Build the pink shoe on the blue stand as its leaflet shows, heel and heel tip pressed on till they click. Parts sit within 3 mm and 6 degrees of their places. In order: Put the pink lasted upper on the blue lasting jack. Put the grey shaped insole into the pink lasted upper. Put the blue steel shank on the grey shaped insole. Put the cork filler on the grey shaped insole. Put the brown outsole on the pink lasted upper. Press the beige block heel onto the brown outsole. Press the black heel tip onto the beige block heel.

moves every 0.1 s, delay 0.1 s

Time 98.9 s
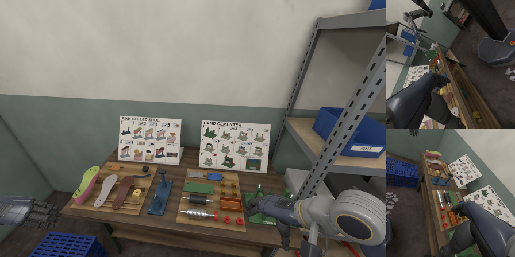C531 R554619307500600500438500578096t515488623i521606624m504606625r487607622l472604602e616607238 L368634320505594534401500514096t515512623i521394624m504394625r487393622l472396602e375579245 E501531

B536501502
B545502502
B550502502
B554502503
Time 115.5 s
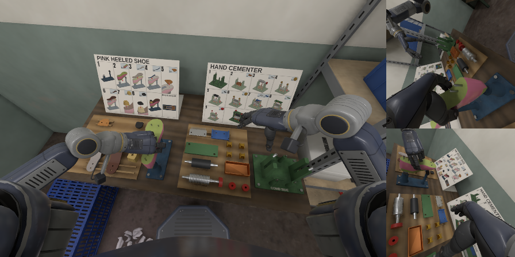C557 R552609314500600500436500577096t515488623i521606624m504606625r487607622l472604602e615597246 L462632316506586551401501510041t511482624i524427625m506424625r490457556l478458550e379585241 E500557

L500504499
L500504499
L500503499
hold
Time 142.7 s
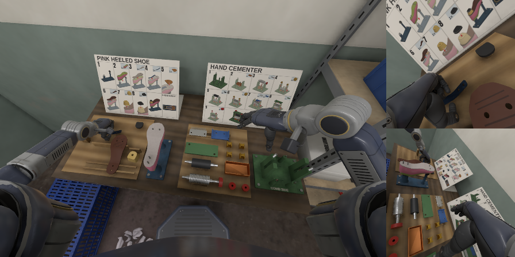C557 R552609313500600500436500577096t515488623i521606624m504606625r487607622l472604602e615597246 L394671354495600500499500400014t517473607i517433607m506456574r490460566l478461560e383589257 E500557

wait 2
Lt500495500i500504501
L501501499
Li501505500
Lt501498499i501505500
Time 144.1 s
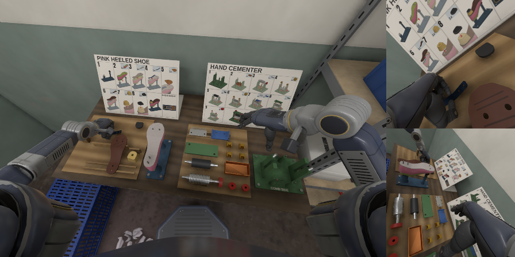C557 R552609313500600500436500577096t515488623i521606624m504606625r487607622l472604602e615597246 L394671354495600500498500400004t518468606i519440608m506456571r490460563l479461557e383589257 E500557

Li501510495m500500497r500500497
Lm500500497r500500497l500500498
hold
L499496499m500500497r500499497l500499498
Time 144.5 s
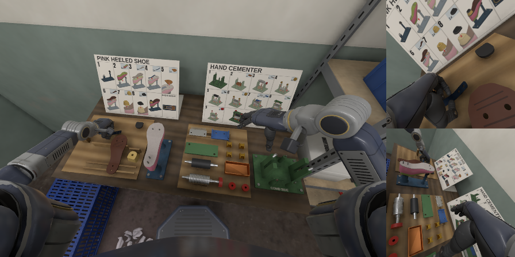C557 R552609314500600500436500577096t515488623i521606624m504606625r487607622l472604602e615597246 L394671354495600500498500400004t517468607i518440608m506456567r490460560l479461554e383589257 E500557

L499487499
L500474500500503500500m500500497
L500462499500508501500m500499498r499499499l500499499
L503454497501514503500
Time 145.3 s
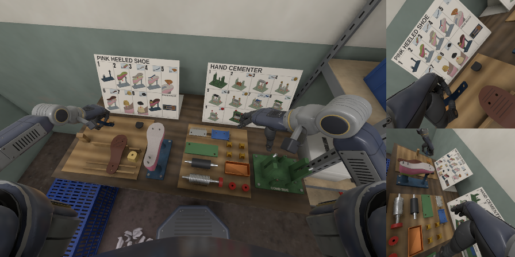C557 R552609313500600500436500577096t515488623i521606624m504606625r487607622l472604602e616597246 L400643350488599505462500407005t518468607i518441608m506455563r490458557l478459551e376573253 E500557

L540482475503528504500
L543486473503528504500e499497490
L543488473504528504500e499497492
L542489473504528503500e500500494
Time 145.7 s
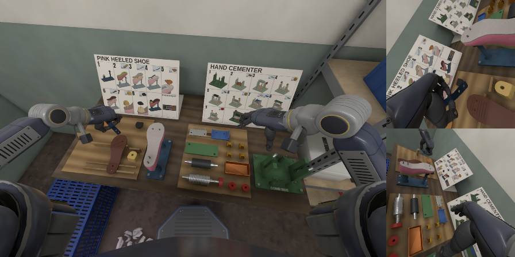C557 R552609314500600500436500577096t515488623i521606624m504606625r487607622l472604602e616597246 L417635340485598516427500432005t518468607i518441608m506455563r490458556l478458551e375570247 E500557

L542489473505528502500e500501494
L544488472505528502500
L545487471505528502500
L546487471506528501500
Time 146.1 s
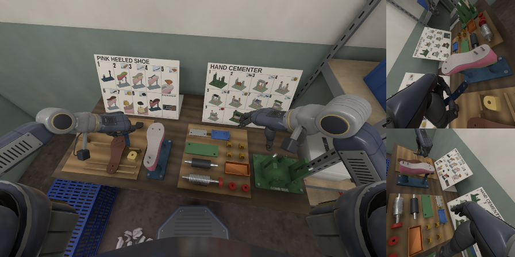C557 R552609314500600500436500577096t515488623i521606624m504606625r487607622l472604602e615597246 L437630329491595529405500469005t518468607i518441608m506455563r490458556l478458551e375569244 E500557

L547487470505527500500e501502510
L543491472504523500500e501501514
L535499477503517499500e502504513
L523505485502511499500
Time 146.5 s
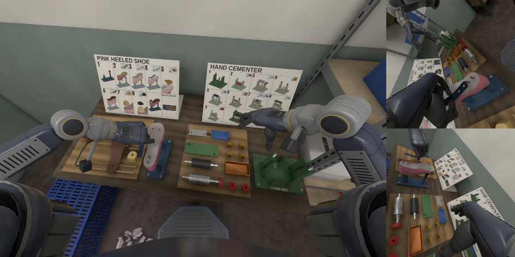C557 R552609314500600500436500577096t515488623i521606624m504606625r487607622l472604602e615597246 L456626317503593537400500506005t518468607i518441608m506455563r490458556l478458551e375570248 E500557

L510509493
L502509497500501500500
L500505499
L500502500
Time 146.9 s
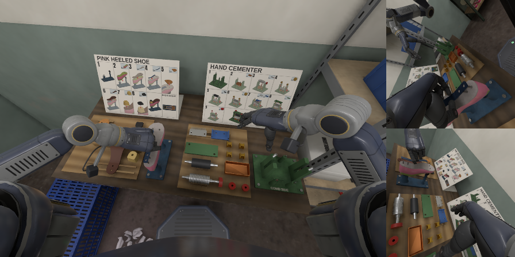C557 R552609314500600500436500577096t515488623i521606624m504606625r487607622l472604602e615597246 L461629314506592538401501513005t518468607i518441608m506455563r490458556l478458551e376573250 E500557

hold
hold
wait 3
L501500499501501502500
L502501499502501503500
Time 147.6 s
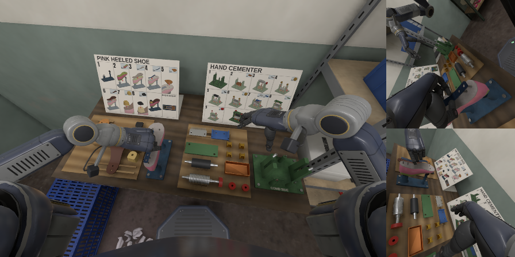C557 R552609314500600500436500577096t515488623i521606624m504606625r487607622l472604602e615597246 L461630314506592538401501513005t518468607i518441608m506455563r490458556l478458551e376573250 E500557

L502504498
L501506498500500501500t500490494i502509496r500499499
L500505499
L500504499
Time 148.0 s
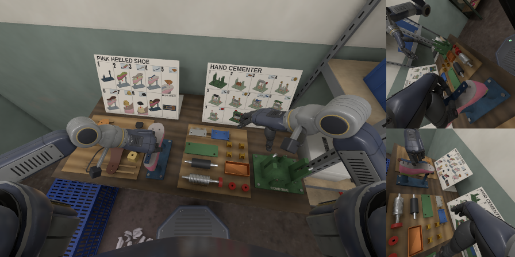C557 R552609314500600500436500577096t515488623i521606624m504606625r487607622l472604602e615597246 L461631314503592539401497514005t518468607i518441608m506455563r490458556l478458551e376573252 E500557

L500502499
L500501500
L500501500
L499501498
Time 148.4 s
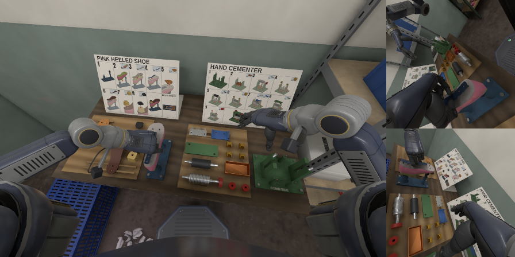C557 R552609314500600500436500577096t515488623i521606624m504606625r487607622l472604602e615597246 L461633314503592539401497514004t517467606i519440609m506455563r490457556l478458551e376574252 E500557

L499501498
L500501498
hold
L501500499
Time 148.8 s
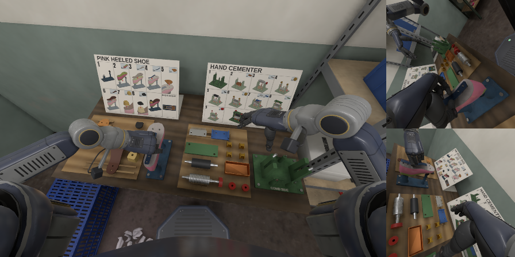C557 R552609314500600500436500577096t515488623i521606624m504606625r487607622l472604602e615597246 L461633314503592539401497514004t517467606i519440609m506455563r490457556l478458551e376574251 E500557

Li501510494
hold
hold
L499502499499500496500
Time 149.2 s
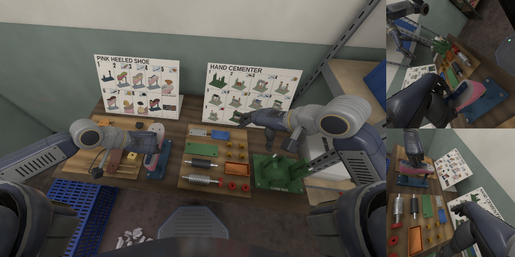C557 R552609314500600500436500577096t515488623i521606624m504606625r487607622l472604602e615597246 L461634314503592539401497514004t517467606i518440609m506455563r490457556l478458551e376574252 E500557

L498505499498501493500
L498505499498501495500
L500504499499500498500
hold
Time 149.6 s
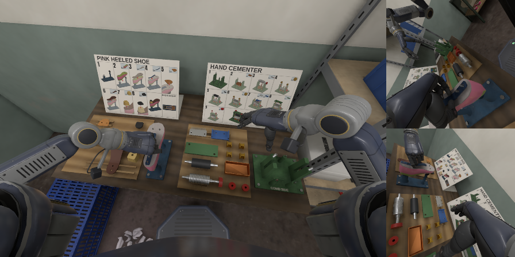C557 R552609314500600500436500577096t515488623i521606624m504606625r487607622l472604602e615597246 L461635314510592537401504515005t517467606i518440609m506455563r490457556l478458551e377578248 E500557

L500500499
Lt501492496
hold
hold
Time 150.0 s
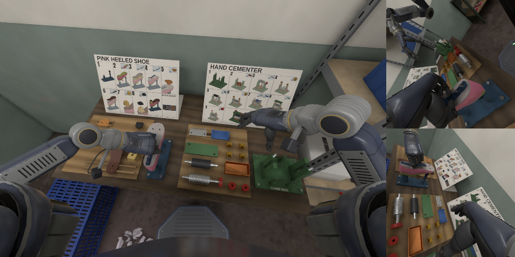C557 R552609314500600500436500577096t515488623i521606624m504606625r487607622l472604602e615597246 L461636314510592537401505515005t517467606i518440609m506455563r490457556l478458551e377578248 E500557

L500499499t500495498i501505497
Lt500499500i500500501
L500498499t500501500i500498500
L500496499t500503500i500497500
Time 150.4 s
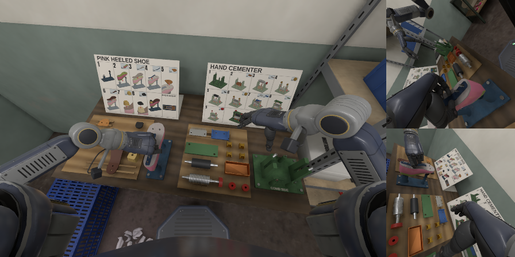C557 R552609314500600500436500577096t515488623i521606624m504606625r487607622l472604602e615597246 L461636314510592537401505515005t517468607i518440609m506455563r490457556l478458551e377578248 E500557

L500491499t500506500i499494499m500500501r500500501l500500501
L500485499i499494499m500501505r500502504l500502504e497490503
L501479499m500502507r500503505l500501503e496486504
L501477499m500501507r500502506l501502505
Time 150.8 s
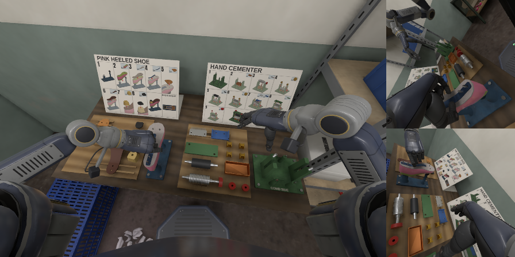C557 R552609314500600500436500577096t515488623i521606624m504606625r487607622l472604602e615597246 L461633314510592537401505515011t517472607i517435608m506455564r490457556l478458551e376576248 E500557

L500482499m500500506l500500503
L499489499l500500503
L500493499r500500502l500500502
Lr500500502
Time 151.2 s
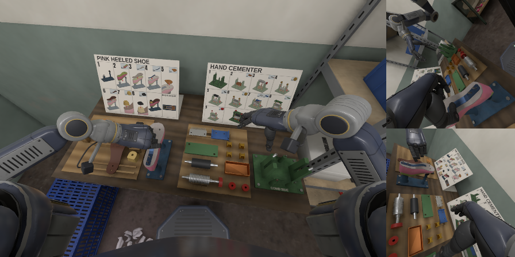C557 R552609314500600500436500577096t515488623i521606624m504606625r487607622l472604602e615597246 L461624314510592537401505515014t517473607i517432608m506457573r490460563l478460557e375572249 E500557

L500499499m500500501r500500502l501500501
L500499499r500500502l501500501
hold
Ll500501501
hold
Lt500502504i500497506m500500504
Lt500512513i498485514m499497520
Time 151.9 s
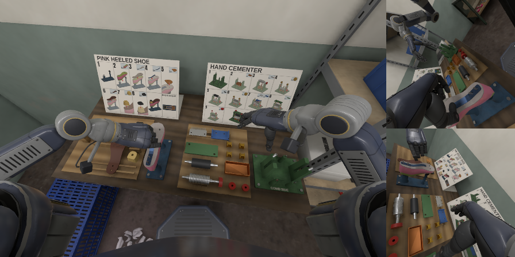C557 R552609314500600500436500577096t515488623i521606624m504606625r487607622l472604602e615597246 L461623314510592537401505515014t517474607i517432608m506457574r490460566l479461559e375572249 E500557

Lt501526517i503472516m499476542
Lt499533511i506470509m500445544
Lt499526503i504479501m500447527
Lt497513499i505491499m501461507
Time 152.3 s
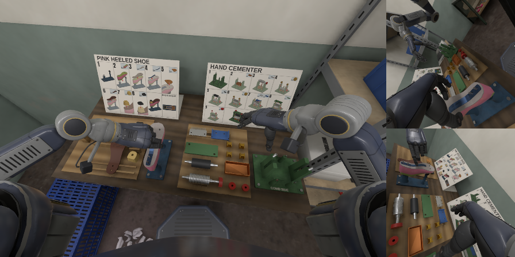C557 R552609314500600500436500577096t515488623i521606624m504606625r487607622l472604602e615597246 L461623314510592537401505515065t518499624i519403625m505433618r490460566l479461560e375572249 E500557

Lt498505499
Lm501493500
hold
L499495500500499500500t500492501i500508501m500510500
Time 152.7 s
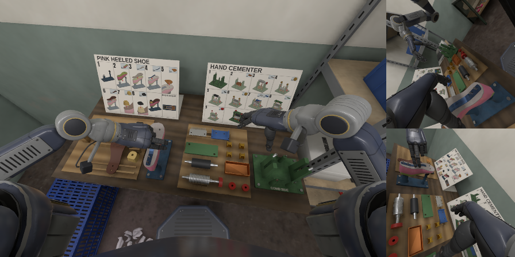C557 R552609314500600500436500577096t515488623i521606624m504606625r487607622l472604602e615597246 L461623314510592537401505515096t515512623i524394624m506394625r490460566l479461560e375572249 E500557

L498487501499496500500t500489501i500512501m500512500
L491483505498490500500t500487501i500513500m500511500
L480486513497484501500t500488500i500511500m500512500e497485494
L469495521496479501500t500488500i500512500m500512500e497486492
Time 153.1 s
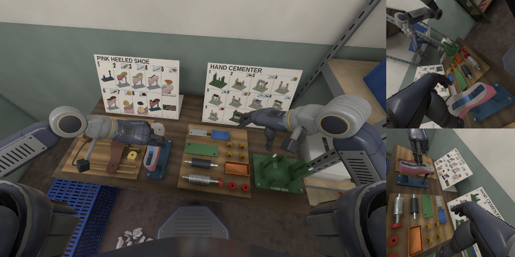C557 R552609314500600500436500577096t515488623i521606624m504606625r487607622l472604602e615597246 L460620315508593536401505510083t515503624i524405626m506404625r490460566l479461560e375569248 E500557

L460507527495475500500t500488500i500512500m500512500e499493492
L456515530494472499500t500497500i499500500m500501500e499496494
L456517529494471498500t500492500i499502500m500503500r500500499l500500499e500497498
L457516528495471498500t500497500i500504500m500505500r500499500l501500500e500496502
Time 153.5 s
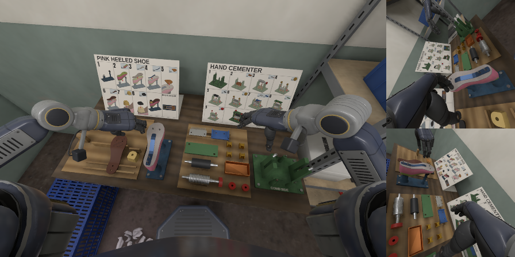C557 R552609314500600500436500577096t515488623i521606624m504606625r487607622l472604602e615597246 L442621327495596528405504470055t515488624i524419626m506418626r490460566l479461560e374565245 E500557

L459516527495472498500t500496500i500505500m500505500
L460516527495472498500i500501500m500501500
L460515527496471497500t500491499i500504500m500504499r500500498l500500499
L459515527496471496500t500498500i500502500m500502500r500501500l499500500e501501513
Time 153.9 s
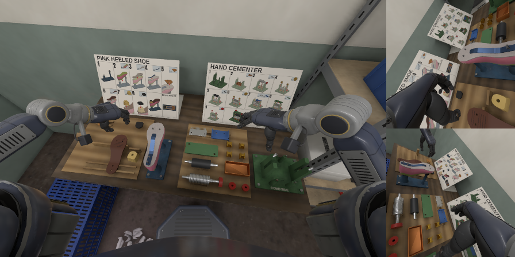C557 R552609314500600500436500577096t515488623i521606624m504606625r487607622l472604602e615597246 L423628339489598516427503432048t515484624i523422626m506422626r490459566l479461559e374564247 E500557

L459516527497472496500t500501500i500501500m500501500e502502517
L457516528497472496500r500500501l500500501
L456517529498471495500
L454518530498472495500e505510521
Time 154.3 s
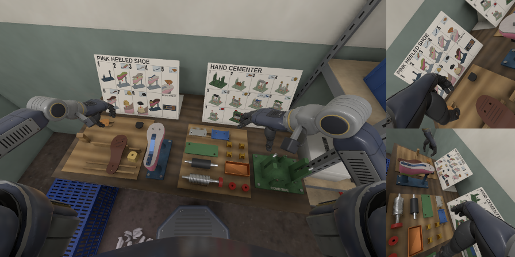C557 R552609314500600500436500577096t515488623i521606624m504606625r487607622l472604602e615597246 L405636351491599505463501407044t515483624i523423626m506423625r490460566l478461559e375566253 E500557

L453519530499473495500e507511526
L457519528500477496500e509513525
L466519522500483497500e510514523
L478517514500489498500e508510517
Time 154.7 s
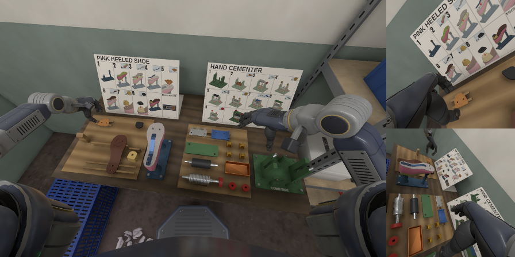C557 R552609313500600500436500577096t515488623i521606624m504606625r487607622l472604602e616597246 L387643363498600500499500400045t515483624i523423626m506423625r490460566l479461560e378571263 E500557

L490513506501494499500e505508510
L497508502e503506505
L500505500e502503503
L501502499500500501500e502504502
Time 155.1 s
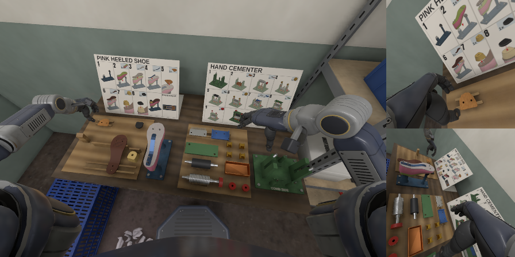C557 R552609313500600500436500577096t515488623i521606624m504606625r487607622l472604602e616597246 L378651369501600500514500401045t515483624i523423626m506423625r490460566l479461560e380575268 E500557

Le501502501
hold
hold
hold
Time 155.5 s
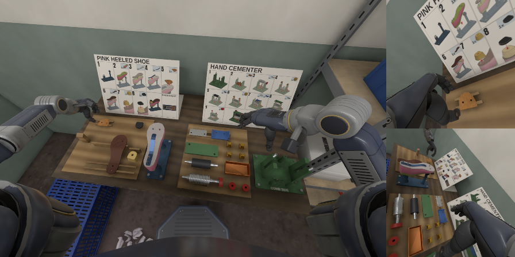C557 R552609313500600500436500577096t515488623i521606624m504606625r487607622l472604602e616597246 L378652369500600500514500401045t515483624i523423626m506423625r490460566l479461560e380576268 E500557

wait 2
L505503499
L509508500
L512514500
L512518500
